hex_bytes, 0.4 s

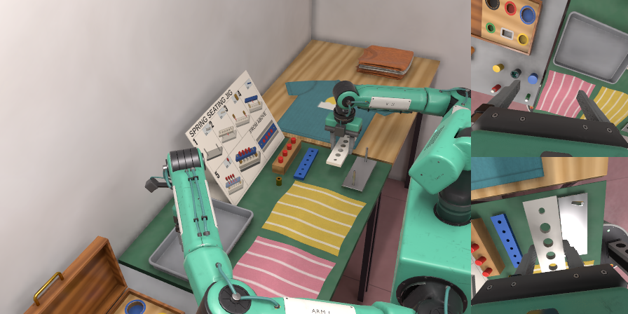R 289 1100 1413, 1 100 0, 89 -1 -45, 50. L -157 940 908, 0 100 0, 34 0 94, 110. Base. Camera 1200, -4 62 78, 100 6 0

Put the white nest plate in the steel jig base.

7FB9167DE7F57F9817A3D800800800800800800000800800800
